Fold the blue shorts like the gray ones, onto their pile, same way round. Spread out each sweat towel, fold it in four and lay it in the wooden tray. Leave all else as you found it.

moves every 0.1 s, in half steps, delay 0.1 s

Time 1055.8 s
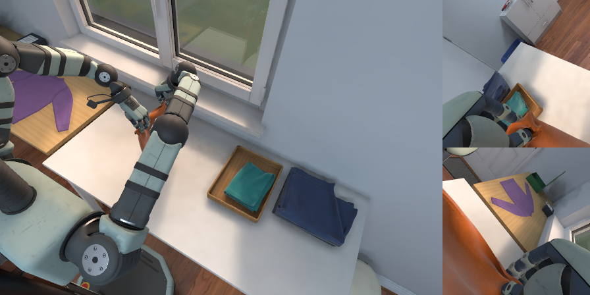C553 R458673430501600501414500551001t512536603i519550607m499550606r489541603e478618347 L440673397501600499413501550000t516460602i518447607m500454605r489458603e384587371

B520444500
B522440501
B523437501
B522437500
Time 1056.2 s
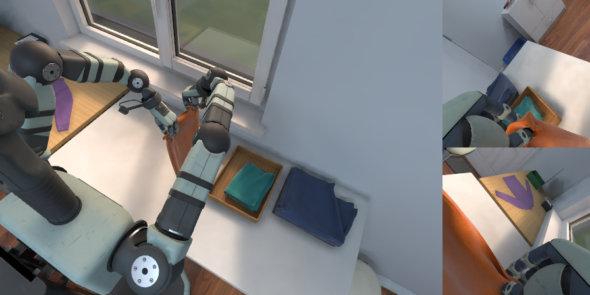C553 R484673426501600501414500551001t512536603i519550607m499550606r489541603e503618342 L466673392501600500413501550000t516460602i518447607m500454605r489458603e409587366

B522438500
L500498494501500501500 B520442500
L496498496 B519446500
B516454501
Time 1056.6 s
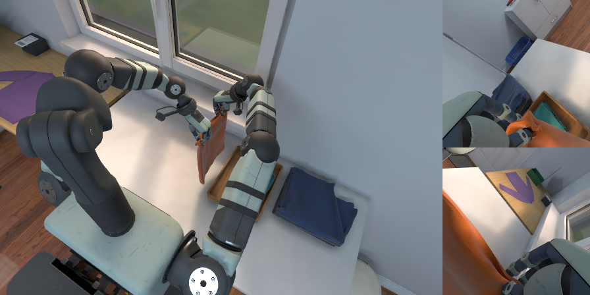C553 R512673420501600502414500551001t512536603i519550607m499550606r489541603e530618337 L494673386500600500413500550000t516460602i518447607m500454605r489458603e437587361

R493498499500502500500 B514462501
B511470500
B507480500
B503491500
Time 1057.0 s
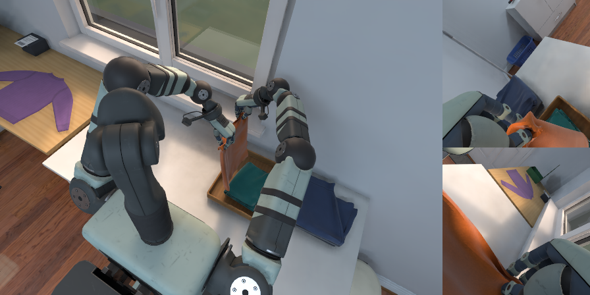C553 R530673417500600501414499551001t512537603i519550607m499550606r489541603e548618333 L512673383500600500413500550000t516460602i518447607m500454605r489458603e454587357

hold
hold
hold
hold
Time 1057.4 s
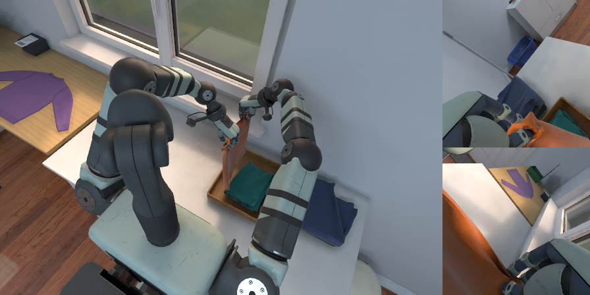C553 R531673416501600501414500551001t512537603i519550607m499550606r489541603e551618333 L514673382500600500413500550000t516460602i518447607m500454605r489458603e457587356

hold
hold
hold
hold
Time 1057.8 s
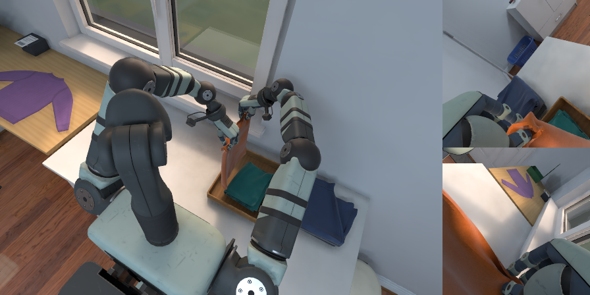C553 R532673416500600501414500551001t512537603i519550607m499550606r489541603e551618333 L514673383500600500413500550000t516460602i518447607m500454605r489458603e457587357

hold
hold
hold
hold
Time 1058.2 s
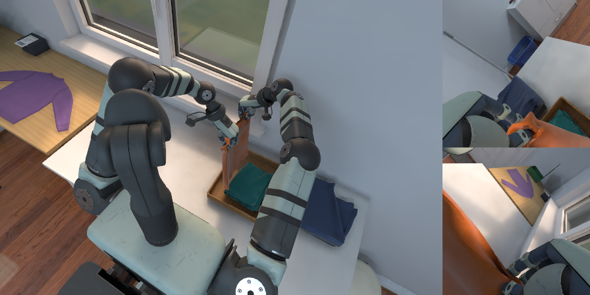C553 R531673416501600501414500551001t512537603i519550607m499550606r489541603e551618333 L514673382500600500413500550000t516460602i518447607m500454605r489458603e457587356

hold
hold
hold
hold
